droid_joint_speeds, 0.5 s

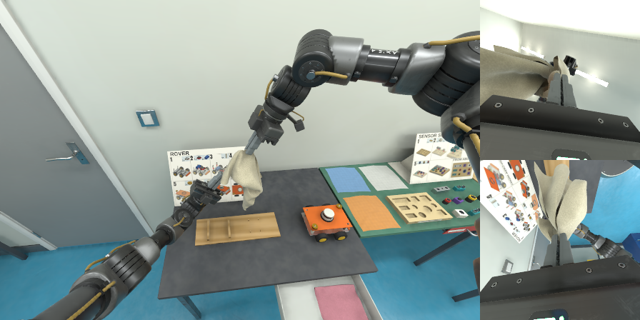R joints 110 25 -100 93 -61 24 69, 565 -74 1289, 3 43 -90, -99 -12 -10, 2. L joints 36 5 -49 42 7 83 152, 597 21 1148, 14 -66 74, 1 75 66, 2. Torso joints 937. Base. Head -5 42. Camera 134 -7 1639, 74 -6 -67, -9 -100 0

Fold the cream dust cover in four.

[0.00, 0.00, 0.00, 0.00, 0.00, 0.00, 0.00, 0.95, -0.03, 0.14, -0.09, 0.17, 0.00, -0.14, -0.02, 1.00, 0.000, 0.000, 0.000, 0.000, 0.00, 0.00]
